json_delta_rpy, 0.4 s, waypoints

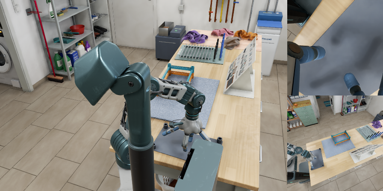R -27 -388 942, 3 6 -100, -3 -100 -6, 54, tips 0 -36 158, 124 0 138, 0 36 157, -124 0 138. Base. Camera -235 500 1812, 37 -75 -55, -91 -41 -4

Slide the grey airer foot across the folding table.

{"arm": {"position": {"x": -161.9, "y": -46.7, "z": -4.6}, "rotation": {"roll": -3.9, "pitch": 1.8, "yaw": 1.6}, "thumb": {"thumb_x": 0.0, "thumb_y": 0.2, "thumb_z": 0.1}, "index": {"index_x": 0.1, "index_y": 0.0, "index_z": -0.6}, "middle": {"middle_x": 0.0, "middle_y": 0.4, "middle_z": 0.5}, "ring": {"ring_x": 0.2, "ring_y": 0.0, "ring_z": 0.3}}, "base": {"forward": 0.1, "left": 0.0, "turn_left": 0.0}}
